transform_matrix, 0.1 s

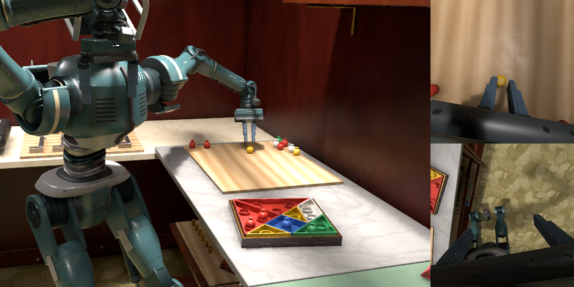R 355 -217 399, 0 0 -100, 0 -100 0, 110. L 39 702 70, 32 -28 -90, -68 -73 -1, 19. Base. Camera 1242 -884 600, -63 73 -27, 75 66 3
right matrix: 1.000 0.000 0.000 0.355 0.000 -1.000 0.000 -0.217 0.000 0.000 -1.000 0.399; gripper: 0.110
left matrix: 0.657 -0.682 0.321 0.039 -0.621 -0.731 -0.282 0.702 0.427 -0.014 -0.904 0.070; gripper: 0.019
base: 0.000 0.000 0.000

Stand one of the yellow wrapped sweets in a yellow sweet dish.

left matrix: 0.656 -0.683 0.321 0.042 -0.622 -0.730 -0.282 0.703 0.427 -0.015 -0.904 0.060
